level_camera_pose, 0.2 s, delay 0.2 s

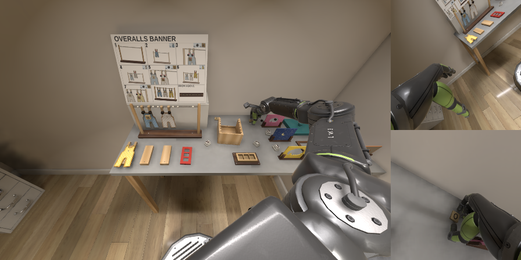R 370 555 659, 0 100 0, 17 0 99, 21, tips 16 22 107, 17 72 108, 6 43 74, -10 40 66, -21 39 59. L -571 323 -54, 1 100 1, -11 1 -99, 96, tips 15 12 123, 21 -106 124, 4 -106 125, -13 -107 122, -28 -104 102. Base. Head -30 44. Camera 563, 0 69 72, 100 0 0
R592639415500600500517500599021t500500500i500500500m500500500r500500500l500500500 L357581237501600501489501401096t500500500i500500500m500500500r500500500l500500500 B500500500 E500500

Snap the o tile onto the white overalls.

R593640416500600500516500599021m500500499
